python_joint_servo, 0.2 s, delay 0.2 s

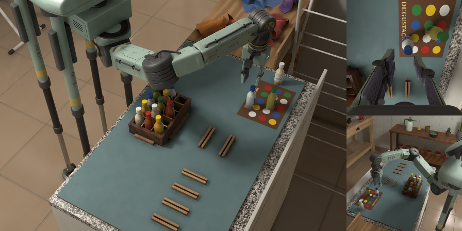R joints 20 113 -81 91 114 -98 -30, 669 255 157, -1 -1 -100, 97 25 -1, 36. Torso joints 614. Base. Camera 1284 -794 1273, -46 48 -74, 73 69 0
arm.servo_j([0.343, 1.978, -1.415, 1.588, 1.990, -1.715, -0.516])
arm.gripper.move(0.036)
torso.move(0.614)
base.move(0.000, 0.000, 0.000)

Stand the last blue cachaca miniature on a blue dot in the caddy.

arm.servo_j([0.315, 1.955, -1.440, 1.575, 1.958, -1.691, -0.513])
torso.move(0.613)
